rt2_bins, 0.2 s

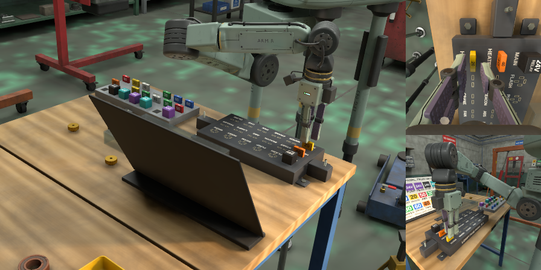R 323 379 939, 0 0 -100, 93 37 0, 21. Base. Camera 1104 1175 1487, -45 -76 -47, -87 49 5

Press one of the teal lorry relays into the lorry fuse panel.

0 143 104 141 128 128 128 210 128 128 128
